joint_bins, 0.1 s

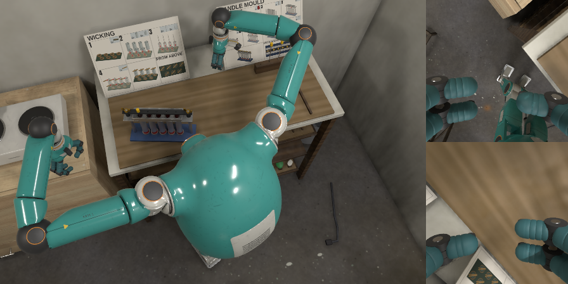R joints 118 84 -90 106 -67 90 95, 436 -293 1094, 1 1 -100, -65 76 0, 30, tips 0 -25 129, 12 23 131, -12 23 131. L joints 112 110 -79 118 -65 101 -27, 325 399 1124, 1 0 -100, 49 -87 0, 32, tips 0 25 129, 12 -24 131, -12 -24 131. Torso joints 470. Base. Camera -369 249 2193, 40 -25 -88, -55 -84 -2

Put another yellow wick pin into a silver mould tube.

124 138 129 122 125 131 112 61 128 128 128 128 128 128 128 128 128 128 128 128 128 128 128 128 64 128 128 128 128 128 128 128 128 128 128 128 128 128
